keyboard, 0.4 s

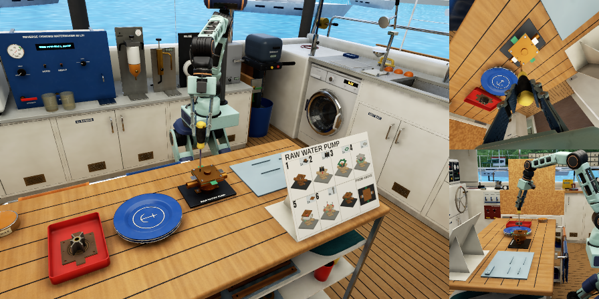R -61 456 916, 0 94 -35, 100 0 1, 32. Base. Camera 745, 2 50 87, 100 -5 0

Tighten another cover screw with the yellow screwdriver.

> a14 w26 q38 x32
